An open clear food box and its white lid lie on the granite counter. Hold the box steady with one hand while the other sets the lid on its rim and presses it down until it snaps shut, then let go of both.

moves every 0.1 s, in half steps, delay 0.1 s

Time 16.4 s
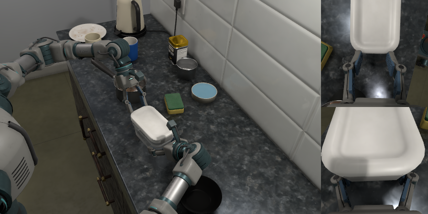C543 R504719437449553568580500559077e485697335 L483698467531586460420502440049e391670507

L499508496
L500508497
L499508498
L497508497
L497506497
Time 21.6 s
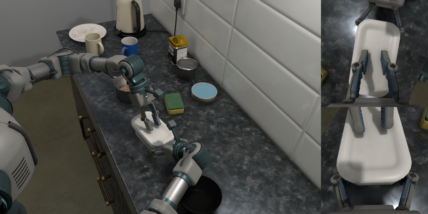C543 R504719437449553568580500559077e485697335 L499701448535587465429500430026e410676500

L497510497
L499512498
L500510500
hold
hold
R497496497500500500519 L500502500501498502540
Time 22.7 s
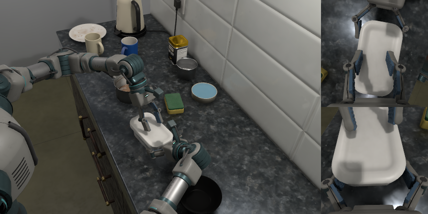C543 R504719437450553568581500559096e485697335 L499698448535587465429500429057e411676500

R513486476 L477448517497500497500
R518480469 L466452528496500498500
R524470464497500497500 L458456538495500497500
R527460461496500495500 L454458541496500495500
R526448460493500495500 L455462540496500495500
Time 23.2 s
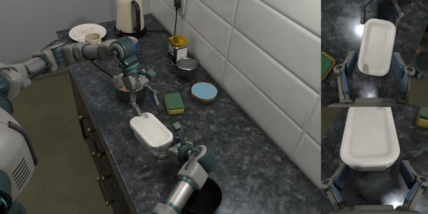C543 R509715431450554568581500559096e488695331 L492686455538585463430501429070e403670504

R523442462491500492500 L462468532496502495500
R518440469491498492500 L472476523
R516448473489498493500 L483484514497500500500
R513460481493500495500 L492492506
R507474486496500498500
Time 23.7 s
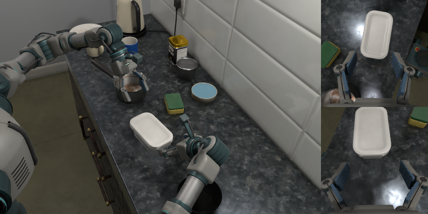C543 R515701422454562563580500560096e493686326 L483679463541582460429501429070e391666508

R502486493499500498500
R499494496 L499496496
hold
hold
hold
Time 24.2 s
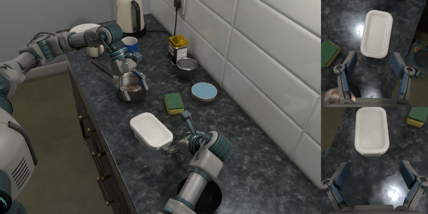C543 R516698420455564562580500559096e495684325 L483678463541582460429500429070e391666508

hold
hold
hold
hold
hold
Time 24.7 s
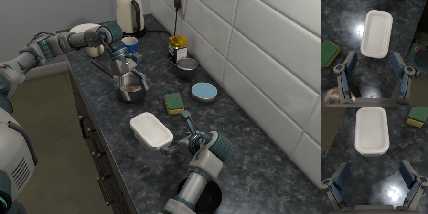C543 R516698420455564562580500559096e495684325 L483678463541582460429500429070e391666508

done
